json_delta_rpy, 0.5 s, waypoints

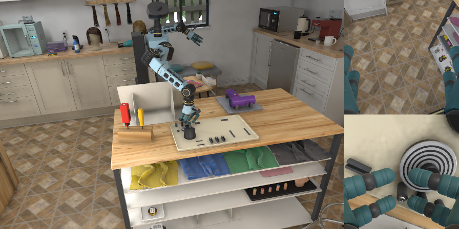R 121 -653 23, 0 0 -100, -87 -49 0, 13, tips 19 -14 109, 19 15 109, -19 14 109, -19 -15 109. L 463 276 316, 75 -25 -61, -32 -95 0, 112, tips 19 66 131, 19 -66 131, -19 -66 131, -19 66 131. Base. Camera -185 -1964 793, 14 88 -46, 98 -18 -6

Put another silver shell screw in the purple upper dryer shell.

{"right": {"position": {"x": -0.1, "y": -0.1, "z": 0.0}, "grip": 0.00, "thumb": {"thumb_x": 0.0, "thumb_y": 9.1, "thumb_z": 0.0}, "index": {"index_x": 0.0, "index_y": -8.7, "index_z": 0.0}, "middle": {"middle_x": 0.0, "middle_y": -6.9, "middle_z": 0.0}, "ring": {"ring_x": 0.0, "ring_y": 6.9, "ring_z": 0.0}}, "left": {"position": {"x": 0.0, "y": 0.1, "z": 0.0}, "thumb": {"thumb_x": 0.0, "thumb_y": 0.1, "thumb_z": 0.0}, "ring": {"ring_x": 0.0, "ring_y": 0.1, "ring_z": 0.0}}, "base": {"forward": 0.1, "left": 0.0, "turn_left": 0.0}}
